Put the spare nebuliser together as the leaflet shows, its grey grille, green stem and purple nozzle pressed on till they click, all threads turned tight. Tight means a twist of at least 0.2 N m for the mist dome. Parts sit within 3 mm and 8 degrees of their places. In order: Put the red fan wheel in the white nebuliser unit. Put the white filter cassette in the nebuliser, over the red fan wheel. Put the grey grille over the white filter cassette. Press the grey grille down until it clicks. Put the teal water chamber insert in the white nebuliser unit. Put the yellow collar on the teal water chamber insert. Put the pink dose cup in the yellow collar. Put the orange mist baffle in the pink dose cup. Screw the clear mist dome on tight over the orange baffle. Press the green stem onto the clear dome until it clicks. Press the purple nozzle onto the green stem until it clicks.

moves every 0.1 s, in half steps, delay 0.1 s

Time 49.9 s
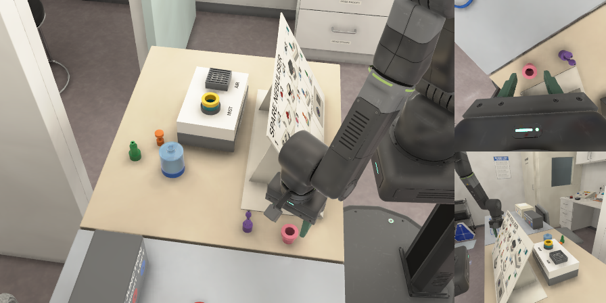C549 R534716389500600501417500556057e565570394

hold
hold
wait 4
R501498504
hold
hold
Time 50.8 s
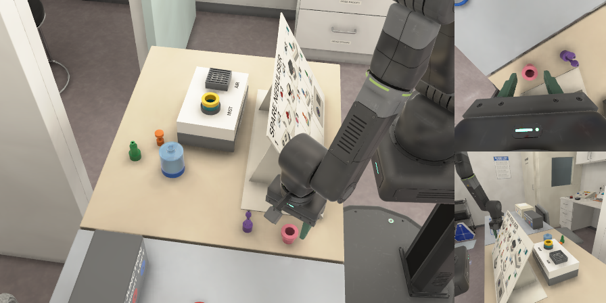C549 R534717389500600500417500556057e564571393

hold
R502504501
R504510501
R505516503
R503522503
R501520502
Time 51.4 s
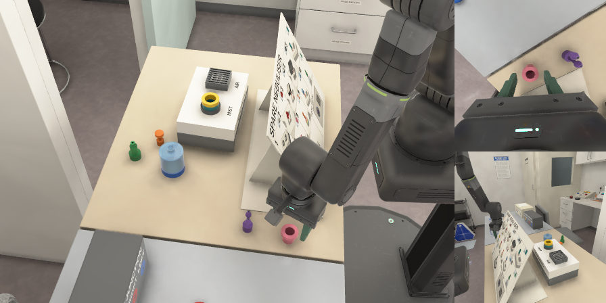C549 R535720389500600500417500556057e562573392

R501512502500500500478
hold
R502500501
hold
hold
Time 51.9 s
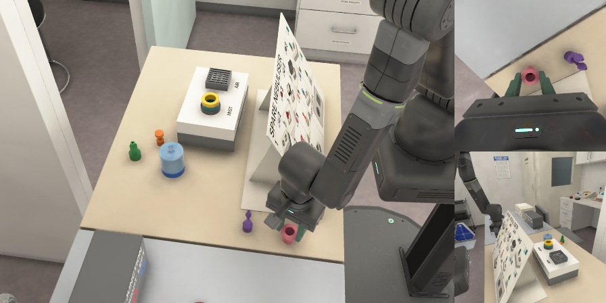C549 R535723389500600500417500556037e560575390

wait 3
R501486502
R497470503
R489446505
R477424507
R455412511
